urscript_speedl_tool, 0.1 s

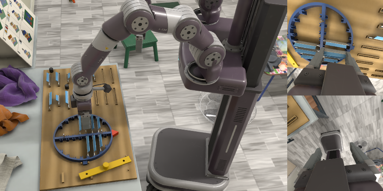R 38 984 1316, 0 100 0, 14 0 99, 94. L -165 1010 870, 1 100 0, -17 0 98, 69. Base. Camera 1072, 4 71 70, 100 -5 0

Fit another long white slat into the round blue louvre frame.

speedl(in_tool([0.000, 0.000, 0.000, 0.00, 0.00, 0.00]), a=5) # right
rq_move(0) # right
speedl(in_tool([-0.002, 0.003, 0.010, 0.00, 0.00, 0.00]), a=5) # left
rq_move(90) # left
set_base([0.000, 0.000, 0.00])
